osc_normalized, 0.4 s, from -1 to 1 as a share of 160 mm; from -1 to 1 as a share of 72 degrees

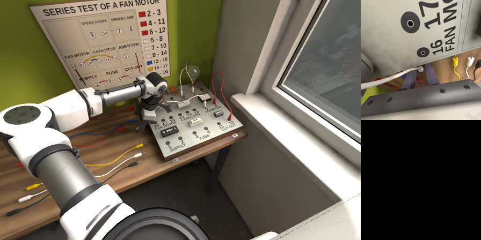R 736 -28 21, 2 41 -91, -100 6 0, 24. Base. Camera 245 -29 566, 63 -24 -74, -35 -94 0

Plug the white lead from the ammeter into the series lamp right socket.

[0.000, -0.002, -0.033, 0.000, 0.000, 0.000, 1.00, 0.000, 0.000, 0.000]
